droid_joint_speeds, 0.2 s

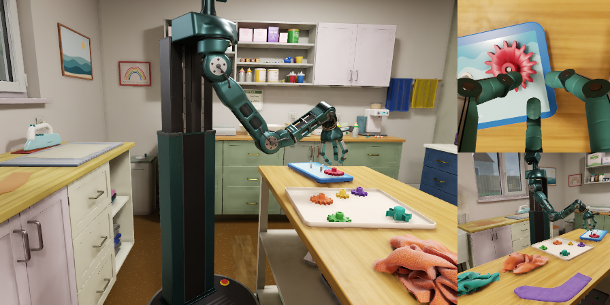R joints -61 32 93 30 -84 131, 304 500 100, 15 21 -97, 40 -91 -14, 32, tips 0 -24 152, 21 12 152, -21 12 153. Torso joints 665. Base. Camera 899 -633 351, -75 64 -19, 65 76 2

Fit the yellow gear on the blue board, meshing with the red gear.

[0.39, -0.33, 0.52, 0.00, -0.13, 0.00, 0.78, 0.000, 0.000, 0.000, 0.000, 0.000, 0.000, 0.000, 0.000, 0.000, 0.000, 0.000, 0.000, 0.00]
